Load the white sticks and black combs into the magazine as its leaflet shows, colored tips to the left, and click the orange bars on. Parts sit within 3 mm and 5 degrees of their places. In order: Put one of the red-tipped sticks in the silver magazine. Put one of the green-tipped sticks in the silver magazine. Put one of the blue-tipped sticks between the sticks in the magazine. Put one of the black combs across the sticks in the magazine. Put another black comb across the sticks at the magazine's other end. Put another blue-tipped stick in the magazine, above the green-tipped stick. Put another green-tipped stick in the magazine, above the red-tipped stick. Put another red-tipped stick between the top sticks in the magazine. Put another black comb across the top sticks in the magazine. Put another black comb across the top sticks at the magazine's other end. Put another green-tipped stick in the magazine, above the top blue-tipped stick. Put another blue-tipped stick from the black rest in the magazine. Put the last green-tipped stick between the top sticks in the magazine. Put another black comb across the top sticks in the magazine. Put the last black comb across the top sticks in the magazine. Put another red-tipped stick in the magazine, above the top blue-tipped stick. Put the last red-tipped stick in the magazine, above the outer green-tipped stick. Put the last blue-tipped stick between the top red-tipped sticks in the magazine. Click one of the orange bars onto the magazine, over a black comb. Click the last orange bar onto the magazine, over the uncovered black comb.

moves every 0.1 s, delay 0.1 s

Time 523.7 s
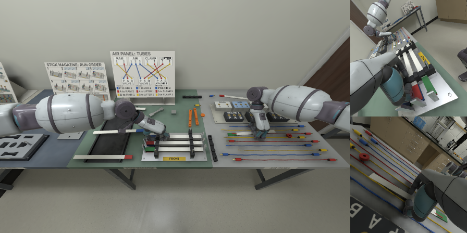C548 R623653354500600500508500400006t524539633i527575634m509554593e649559285 L477642336503600496400503499010t524464633i526420635m509446593e353556290 E500548

Rt500499500i500500501
Rt500501499i500498500m500500498
Rm500500496
Rt500503500i500497500
Rm500500496
Rm500500497
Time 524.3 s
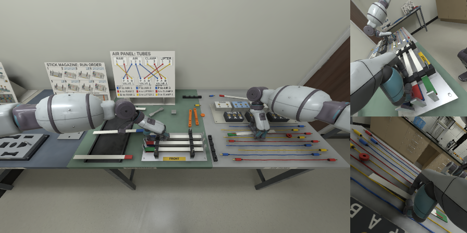C548 R623653354500600500508500400005t524539633i527575634m509554588e649559285 L477642336503600496400503499010t524464633i526420635m509446593e353556290 E500548

hold
hold
R501501500 L501491501t500503500i499497500
R501496500 L501481501
R501488501 L500468502500499500500e496483498
